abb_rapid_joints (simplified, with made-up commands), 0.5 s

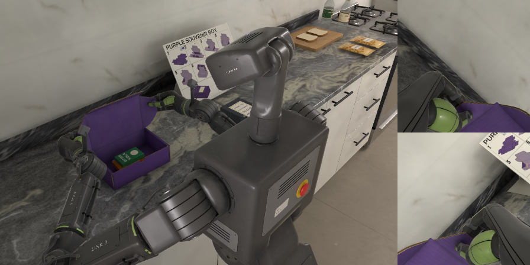R joints 22 18 -15 114 6 -50 102, 602 -148 1086, 68 71 -19, 72 -69 -2, 0, tips 15 39 124, 21 52 125, 3 54 125, -13 56 122, -28 62 109. L joints 42 44 -49 109 0 -43 142, 616 134 1084, 62 -76 -20, -77 -64 0, 0, tips 15 -38 124, 21 -51 126, 4 -53 124, -12 -53 122, -28 -56 109. Torso joints 463. Base. Camera -331 567 1759, 57 -59 -57, -72 -70 0
T_ROB_R: MoveAbsJ [21.6,18.4,-14.7,113.9,6.1,-49.9,101.7], v10, fine, tool0;
T_ROB_R: g_MoveTo 0.0;
T_ROB_R: Set_thumb [14.8,39.4,123.7];
T_ROB_R: Set_index [20.7,52.1,125.3];
T_ROB_R: Set_middle [3.5,53.8,124.8];
T_ROB_R: Set_ring [-13.2,55.7,121.5];
T_ROB_R: Set_little [-27.8,61.8,109.2];
T_ROB_L: MoveAbsJ [42.5,43.5,-49.2,109.3,-0.4,-43.0,142.2], v10, fine, tool0;
T_ROB_L: g_MoveTo 0.0;
T_ROB_L: Set_thumb [15.1,-38.4,123.7];
T_ROB_L: Set_index [20.8,-51.2,125.9];
T_ROB_L: Set_middle [3.9,-52.5,124.1];
T_ROB_L: Set_ring [-12.5,-52.8,121.8];
T_ROB_L: Set_little [-28.1,-55.5,108.8];
Set_torso [462.7];
Set_base [0.0,0.0,0.0];

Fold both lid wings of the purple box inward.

T_ROB_R: MoveAbsJ [20.8,7.1,-22.6,116.3,-24.9,-62.1,115.3], v100, fine, tool0;
T_ROB_R: Set_thumb [17.0,54.0,118.4];
T_ROB_R: Set_index [20.0,42.5,121.4];
T_ROB_R: Set_middle [3.9,49.0,122.8];
T_ROB_R: Set_ring [-12.6,51.8,120.1];
T_ROB_R: Set_little [-27.9,61.1,109.3];
T_ROB_L: MoveAbsJ [40.0,31.6,-50.3,113.7,-17.0,-67.8,146.5], v100, fine, tool0;
T_ROB_L: g_MoveTo 0.6;
T_ROB_L: Set_thumb [16.9,-53.6,117.4];
T_ROB_L: Set_index [20.0,-39.7,121.7];
T_ROB_L: Set_middle [4.0,-48.7,123.0];
T_ROB_L: Set_ring [-12.2,-50.4,120.8];
T_ROB_L: Set_little [-27.2,-54.5,108.6];
